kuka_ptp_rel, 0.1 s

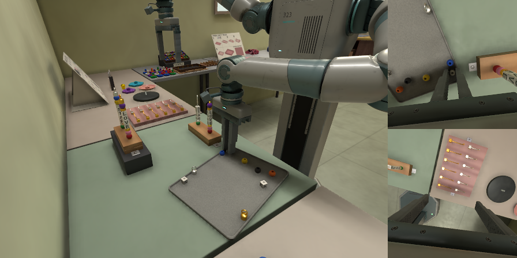R joints -19 125 14 121 116 -66 36, 459 -422 254, 0 0 -100, 0 -100 0, 128. L joints 75 21 -90 105 -105 88 -105, 541 34 22, 0 0 -100, -14 -99 0, 19. Torso joints 690. Base. Camera 970 408 400, -53 -70 -47, -78 62 -4

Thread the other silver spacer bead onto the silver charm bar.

L: GRIP(11.1)
